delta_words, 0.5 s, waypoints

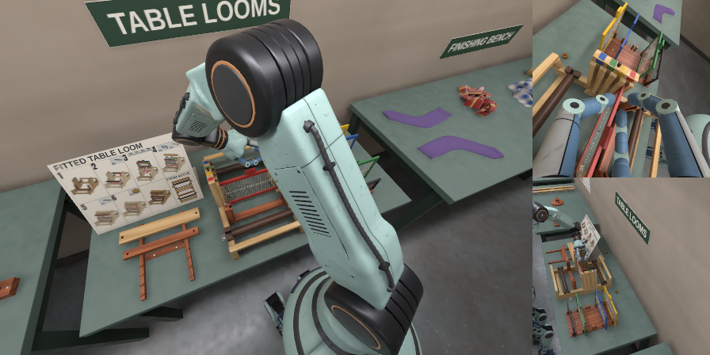R -21 511 472, 71 65 27, 37 -1 -93, 22, tips 0 -19 146, 16 10 146, -16 9 147. Base. Head -31 54. Camera 779, 0 81 59, 100 0 0

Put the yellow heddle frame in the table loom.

R right 112 up 13 away 96 tipaway 1 tipright 1 open 4t500499500i501501500m498502500
